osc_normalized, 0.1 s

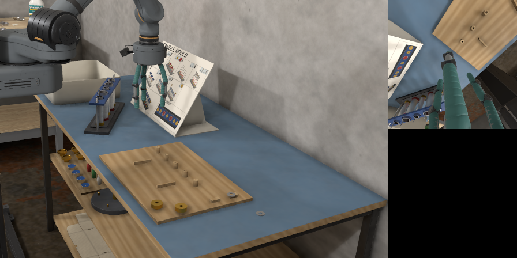R 459 10 163, 0 0 -100, -16 -99 0, 86. Base. Camera -215 -1425 693, 48 80 -37, 87 -50 5

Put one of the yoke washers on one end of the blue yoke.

[0.022, -0.149, -0.016, -0.002, 0.002, -0.013, -0.34, 0.000, 0.000, 0.000]
